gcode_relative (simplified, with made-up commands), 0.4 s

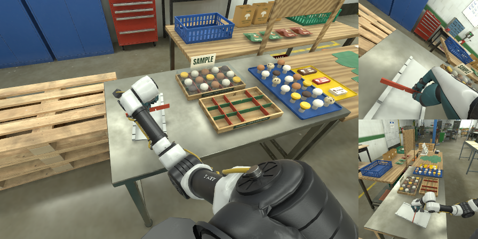R 580 -356 917, 3 -1 -100, 81 -58 3, 0, tips 15 37 125, 23 49 125, 7 53 125, -10 41 63, -21 39 57. Base. Head -43 46. Camera 63 -59 1471, 49 -47 -73, -68 -73 2

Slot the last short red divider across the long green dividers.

G91 G1 X-13.5 Y-21.1 Z2.2 A0.1 B0.0 C-2.0 S0.0
